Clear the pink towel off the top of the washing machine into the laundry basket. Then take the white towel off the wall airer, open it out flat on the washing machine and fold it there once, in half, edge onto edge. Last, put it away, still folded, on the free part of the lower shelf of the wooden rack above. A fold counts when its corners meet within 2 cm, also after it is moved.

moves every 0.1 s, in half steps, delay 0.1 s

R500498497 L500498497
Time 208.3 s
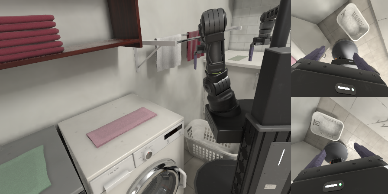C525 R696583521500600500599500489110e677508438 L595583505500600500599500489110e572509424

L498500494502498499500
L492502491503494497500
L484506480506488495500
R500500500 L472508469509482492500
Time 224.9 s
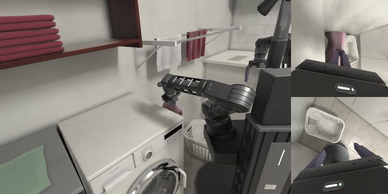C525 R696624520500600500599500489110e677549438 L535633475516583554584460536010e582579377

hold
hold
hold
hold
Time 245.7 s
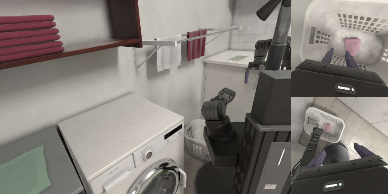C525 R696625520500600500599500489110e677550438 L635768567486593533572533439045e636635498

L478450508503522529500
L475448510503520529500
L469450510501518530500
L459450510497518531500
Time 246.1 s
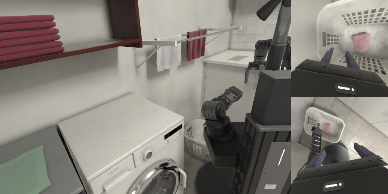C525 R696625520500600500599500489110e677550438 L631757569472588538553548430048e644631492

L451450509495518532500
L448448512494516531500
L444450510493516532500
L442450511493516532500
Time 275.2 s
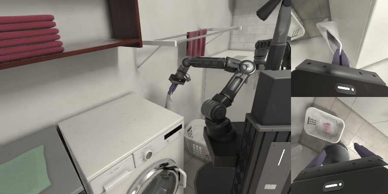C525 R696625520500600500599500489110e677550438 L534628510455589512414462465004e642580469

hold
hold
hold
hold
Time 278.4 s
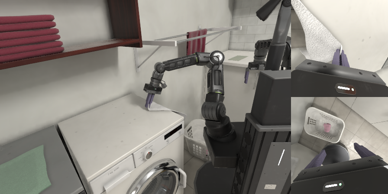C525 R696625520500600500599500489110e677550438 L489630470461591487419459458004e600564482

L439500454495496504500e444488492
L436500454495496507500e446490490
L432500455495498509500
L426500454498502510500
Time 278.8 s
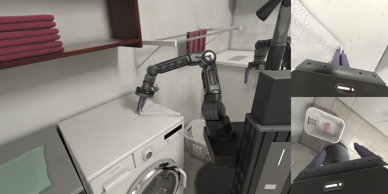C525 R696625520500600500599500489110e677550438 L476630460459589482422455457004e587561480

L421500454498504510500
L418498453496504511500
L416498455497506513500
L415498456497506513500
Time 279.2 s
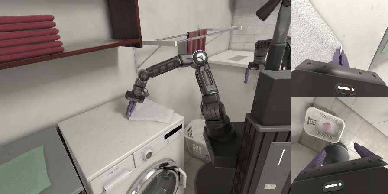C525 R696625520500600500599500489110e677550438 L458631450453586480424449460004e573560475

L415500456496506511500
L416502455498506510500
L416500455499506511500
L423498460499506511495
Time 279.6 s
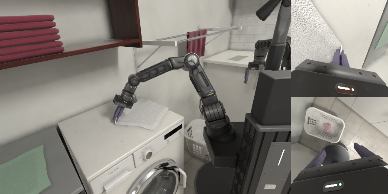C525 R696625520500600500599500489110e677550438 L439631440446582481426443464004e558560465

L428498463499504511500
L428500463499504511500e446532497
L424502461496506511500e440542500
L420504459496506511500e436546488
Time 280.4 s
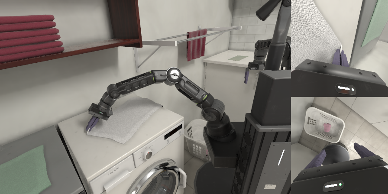C525 R696625520500600500599500489110e677550438 L404630422433572483433431471003e531576456

L462506482499504506500
L480506491
L492506496
hold
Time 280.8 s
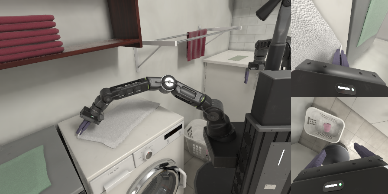C525 R696625520500600500599500489110e677550438 L394630417430569484435428474003e524584451

hold
L501506502500500500510
L500504500500500500509
L496502498
L492500496500500500521
L489498496
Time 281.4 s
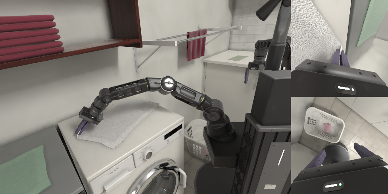C525 R696625520500600500599500489110e677550438 L393630416430569483436428474010e523585450

L486492496500500500522
L488486495
L491478495500502500518
L499470493499502498500
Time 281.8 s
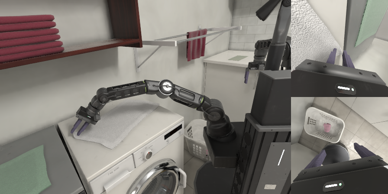C525 R696625520500600500599500489110e677550438 L390628415430569483435428474030e520590447

L512462490496504495500
L530464486494510492500
L546474480491516486504
L562486478489520483500
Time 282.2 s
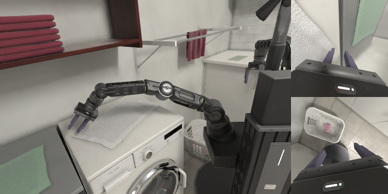C525 R696625520500600500599500489110e677550438 L393621413432571484432430479039e520589443

L571498473486522480500
L574502473485522479500
L575504472485522479505
L577504471487522477500
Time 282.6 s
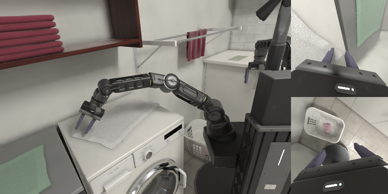C525 R696625520500600500599500489110e677550438 L407620408440579487420439498043e527578444

L572502472487520477500
L565502472486518480500
L556502477489516483500
L541500484493512488500
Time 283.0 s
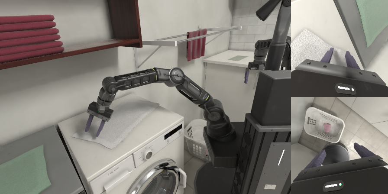C525 R696625520500600500599500489110e677550438 L422621402451586487413453517048e533571443

L526500491496508493503
L512498495497502497500
L506498498499500498500
hold
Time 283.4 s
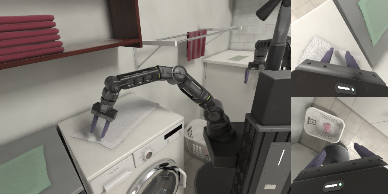C525 R696625520500600500599500489110e677550438 L429622399456589487412459524048e536569443

L502498499
hold
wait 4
L501498502
hold
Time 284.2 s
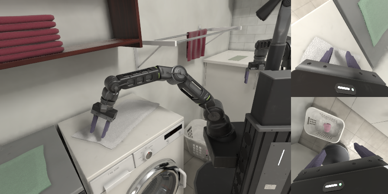C525 R696625520500600500599500489110e677550438 L429622399456589487412460525051e536569443

L503498500
hold
hold
R503498500 L502496499
R503492500e500492500 L502490499e498494501
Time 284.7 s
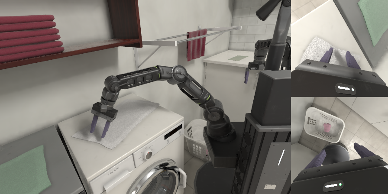C525 R696625520500600500599500489110e677550438 L429621399456589487412460525051e536569443

R502482499e500480500 L503480500e500482503
R502472499e500470500 L501472502e500472503
R502464499e500464500 L502464499e498464501
R503458500e500460500 L502456499e500460500
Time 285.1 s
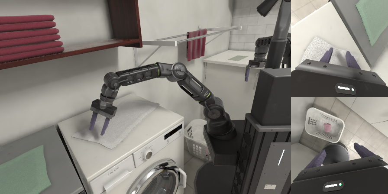C525 R696620520500600500599500489110e677546438 L429617399456589487412460525051e536565443

R503450500e500460500 L503448500e499460498
R502452499e500460500 L503450500e499462498
R502456499e500460500 L502452499e499462498
R503458500e500460500 L500456500e499462498
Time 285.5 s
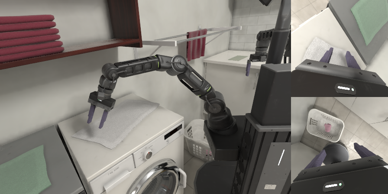C525 R696610520500600500599500489110e677537438 L429606399456589487412460525051e536556443

R503462500e500460500 L502462499e498462501
R502462499e500460500 L502460499e498460501
R500460500e500460500 L503456500e500460500
R501460502e498460501 L503458500e500460500
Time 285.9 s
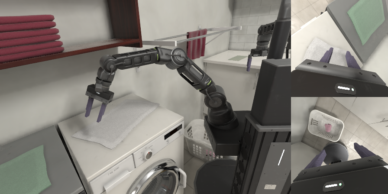C525 R696601520500600500599500489110e678528438 L429597399456589487412460525051e535547443

R503460500e498460501 L502458499e500460500
R502462499e499460498 L502460499e500460500
R502460499e499460498 L502458499e500462500
R502460499e500460500 L501460502e500460500
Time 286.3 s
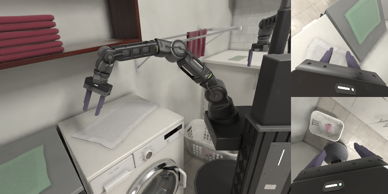C525 R696592520500600500599500489110e677519438 L429588399456589487412460525051e536538443

R503460500e500460500 L503460500e500460500
R503460500e500460500 L502458499e498462501
R502460499e500460500 L502456499e498462501
R502460499e500460500 L503458500e500460500
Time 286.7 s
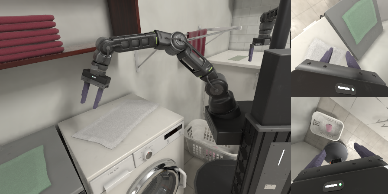C525 R696582520500600500599500489110e677510438 L429579399456589487412460525051e536529443

R503462500e500460500 L503460500e500460500
R503462500e498460501 L502460499e500460500
R502460499e497460500 L502458499e500460500
R502458499e500460500 L502456499e500460500
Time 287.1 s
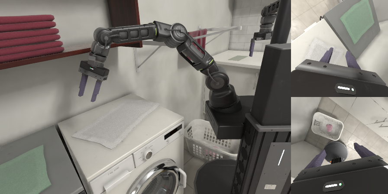C525 R696573520500600500599500489110e677499438 L429569399456589487412460525051e536518443

R502460499e500460500 L503458500e500460500
R503466500e500460500 L503464500e500460503
R503474500e498460501 L502472499e500460503
R503482500e498474501 L502482499e500474500
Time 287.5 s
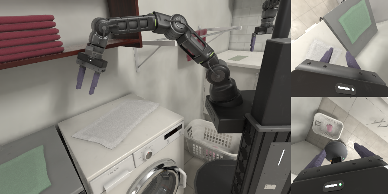C525 R696565520500600500599500489110e677492438 L429562399456589486412460525051e536511443

R502492499 L503490500
hold
hold
hold
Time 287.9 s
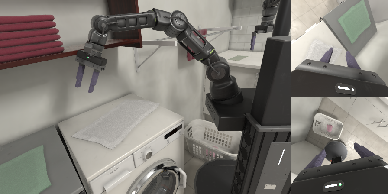C525 R696564520500600500599500489110e677489438 L429560400456589487412460525051e536508443

L504506499499504498500
L507516496499508496500
L512530495499516493500
L513544494498524491500
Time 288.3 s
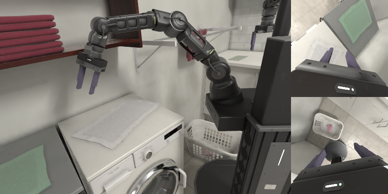C525 R696564520500600500599500489110e677489438 L430564399458590489412463531051e535508442

L516554495497528490500
L519562492498532488503
L521564491497534487500
L519564492497534487504
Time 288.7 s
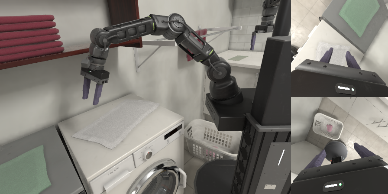C525 R696564520500600500599500489110e677489438 L433578397465593496420472552051e532511440

L521564494497532487500
L521564494497532487500
L521566494497534487500
L521566491497534487500
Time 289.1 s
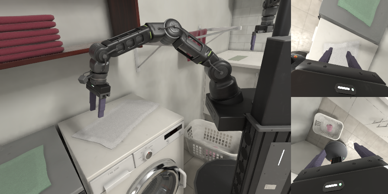C525 R696564520500600500599500489110e677489438 L437591396473596501431480570055e528515438

L520562489497532487500
L521562491497532487503
L521564491497534487500
L521564491495534488504
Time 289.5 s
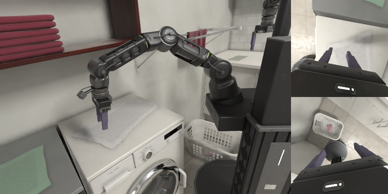C525 R696564520500600500599500489110e677489438 L441606394484599505450488586055e523522435

L519564492495532488500
L519562492497530487505
L518560490498528488500
L516556492498522491500
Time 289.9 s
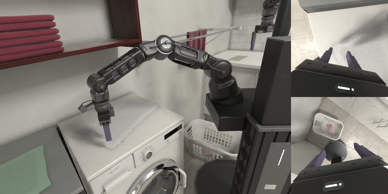C525 R696564520500600500599500489110e677489438 L445621392495600505472494596055e518531432

L510546497498514494500
L506536498499508498500
L503524497
L502512499
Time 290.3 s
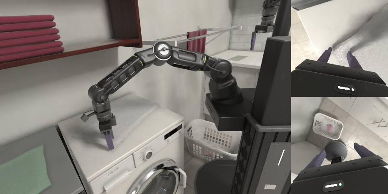C525 R696564520500600500599500489110e677489438 L447632391499600504481495598060e516537431

L501504502500500500500
hold
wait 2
L502500499
L502504499
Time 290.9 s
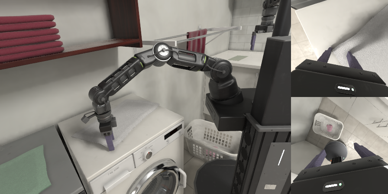C525 R696564520500600500599500489110e677489438 L447633391499600504481496598060e515538431

L503508500
L503510500
L502498499
hold
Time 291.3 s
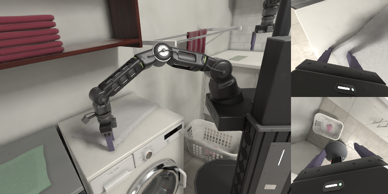C525 R696564520500600500599500489110e677489438 L446633391499600504481496598059e515538431

hold
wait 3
L503500500
hold
hold
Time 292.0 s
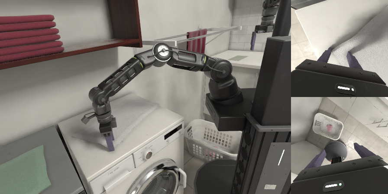C525 R696564520500600500599500489110e677489438 L446633391499600504481496598060e515538431

L503502500500500500490
L503502500500500500490
L503500500500500500490
L501500502500500500490
L501500502500500500490
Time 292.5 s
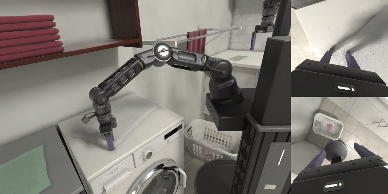C525 R696564520500600500599500489110e677489438 L447633391499600504481496598050e515538431

L503500500500500500490
L503500500500500500490
L502500499500500500490
L502500499500500500490
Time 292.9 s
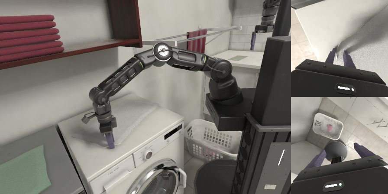C525 R696564520500600500599500489110e677489438 L447633391499600504482496598026e515538431

L502500499500500500490
L502500499500500500490
L502500499500500500493
L502500499500500500495
